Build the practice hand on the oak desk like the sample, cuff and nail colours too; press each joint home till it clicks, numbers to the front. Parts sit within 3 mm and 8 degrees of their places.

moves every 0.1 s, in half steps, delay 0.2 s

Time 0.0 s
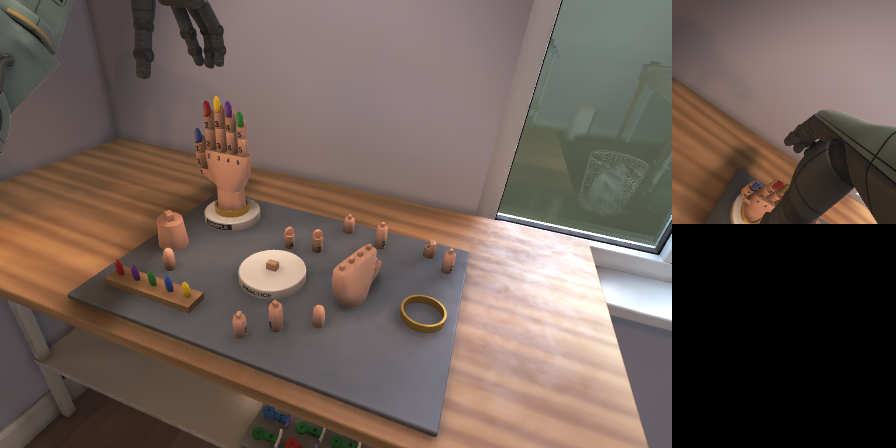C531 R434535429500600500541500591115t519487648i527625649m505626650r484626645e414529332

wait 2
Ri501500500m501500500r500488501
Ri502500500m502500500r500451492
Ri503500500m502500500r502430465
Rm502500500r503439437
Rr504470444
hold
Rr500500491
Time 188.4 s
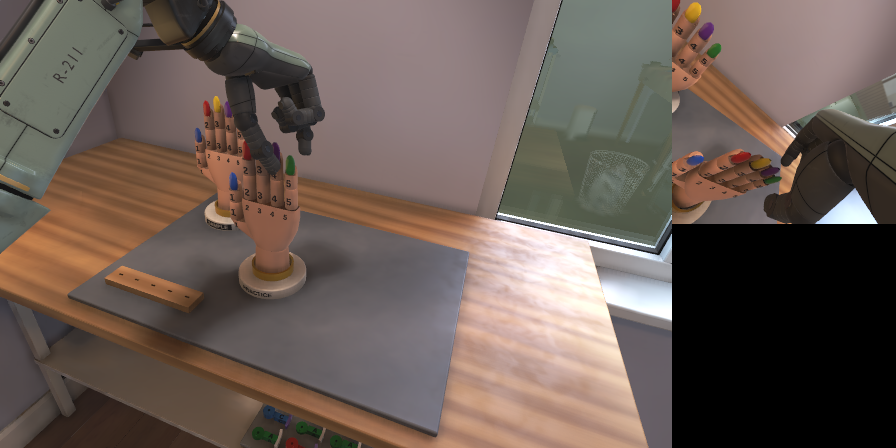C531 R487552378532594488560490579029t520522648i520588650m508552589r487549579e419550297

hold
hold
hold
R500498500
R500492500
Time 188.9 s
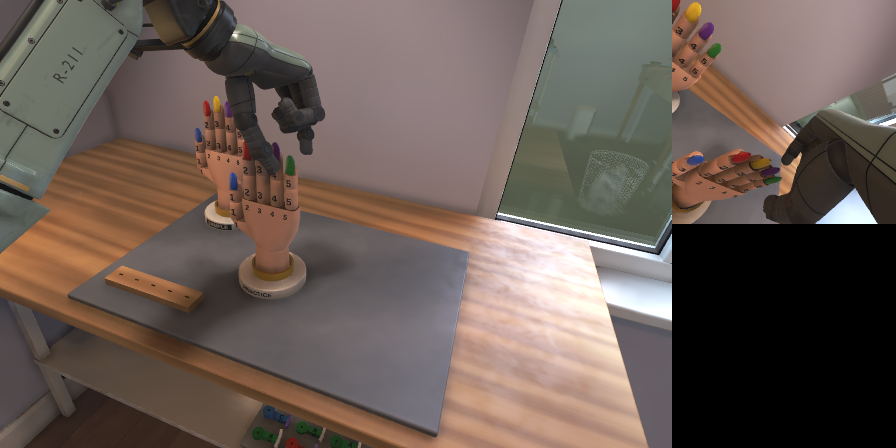C531 R487552378532594488560490579030t520522648i519589650m508552590r487549579e419550297

R500478500
R505460498498496501500
R513440494496490502500
R535426489495480502500
R563420479492466506500
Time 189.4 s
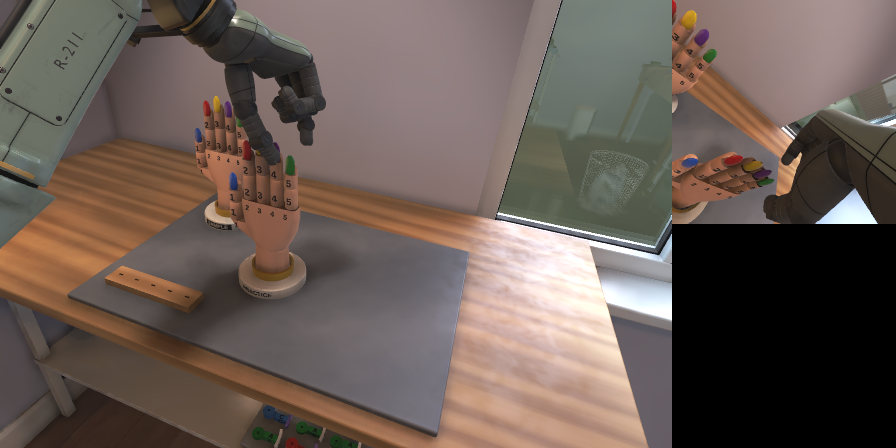C531 R487548378532594488559490580030t520522648i519589650m508552590r487549579e420548300

R577430472490462507500
R576450473491468504500
R557474479495480502500
R532496488498490501500
R514506496500496500500
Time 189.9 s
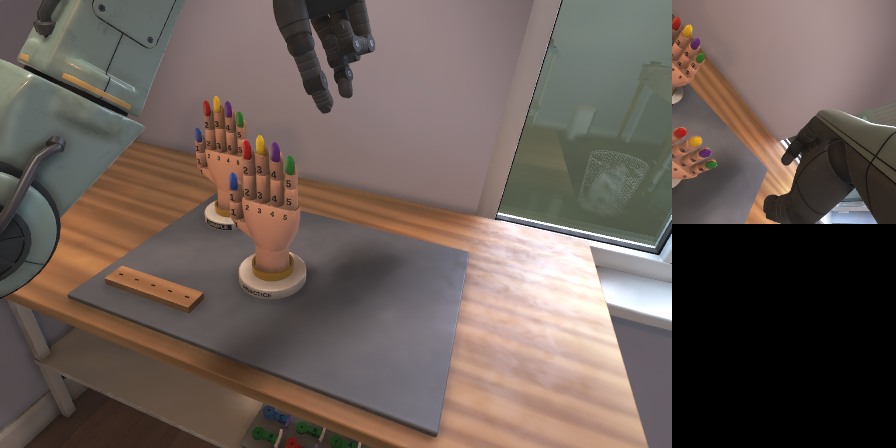C531 R503529372532594489535499594030t520522648i519589650m508552590r487549579e439537305

R504506498500498500500
R500502500
hold
hold
hold
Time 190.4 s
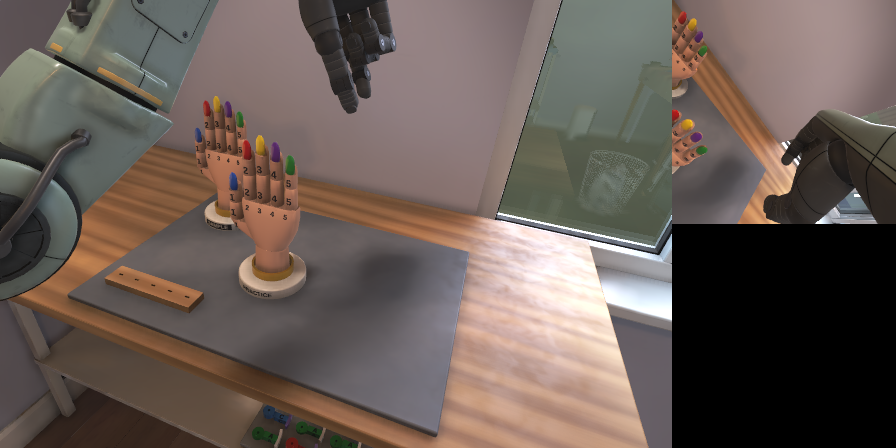C531 R507529371532594490530500595030t520522648i519589650m508552590r487549579e443536304

hold
hold
hold
hold
hold
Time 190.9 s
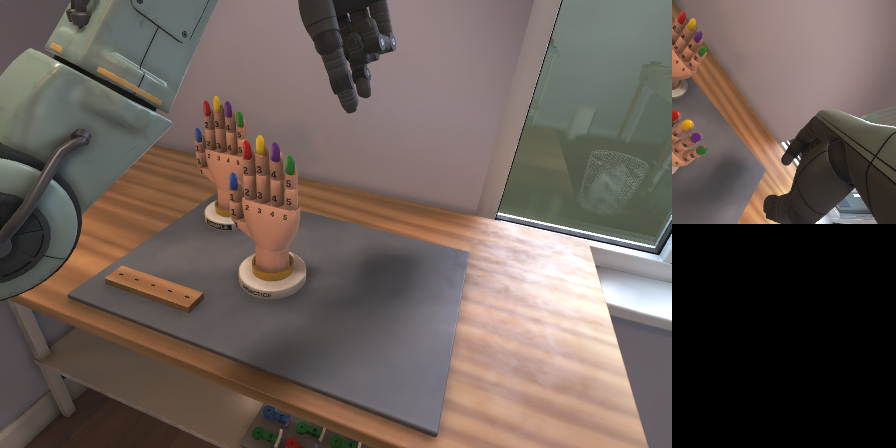C531 R507529371532594490530500595030t520522648i519589650m508552590r487549579e443536304

hold
hold
hold
hold
hold
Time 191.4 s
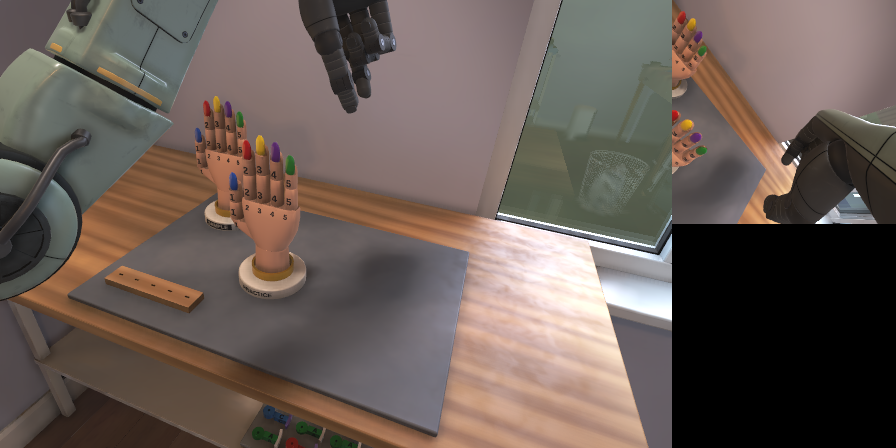C531 R507529371532594490530500595030t520522648i519589650m508552590r487549579e443536304

done
